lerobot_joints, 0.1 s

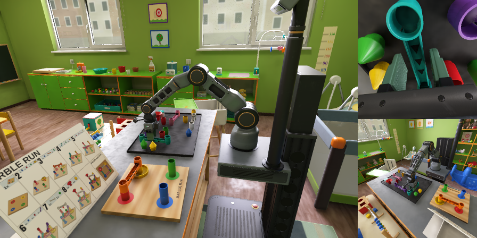R joints 1 44 86 0 50 -5, 586 -9 50, 0 0 -100, 7 -100 0, 39. Torso joints 444. Base. Camera 144 996 624, 24 -89 -40, -97 -24 -4
{"j1.pos": 1.0, "j2.pos": 43.9, "j3.pos": 85.7, "j4.pos": 0.2, "j5.pos": 50.3, "j6.pos": -5.4, "grip.pos": 42, "t1.pos": 444.2, "forward.pos": 0.0, "left.pos": 0.0, "turn_left.pos": 0.0}

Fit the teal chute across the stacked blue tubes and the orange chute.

{"j1.pos": 1.0, "j2.pos": 45.3, "j3.pos": 85.9, "j4.pos": 0.2, "j5.pos": 48.6, "j6.pos": -5.4, "grip.pos": 42, "t1.pos": 444.2, "forward.pos": 0.0, "left.pos": 0.0, "turn_left.pos": 0.0}
